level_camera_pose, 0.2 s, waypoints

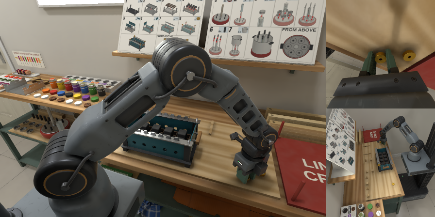R 273 527 409, 0 100 0, 91 0 42, 27. Base. Camera 560, -1 52 85, 100 3 0
R568632352500600500591500542027 B500500500

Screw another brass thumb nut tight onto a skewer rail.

R565625353500600500589500546016
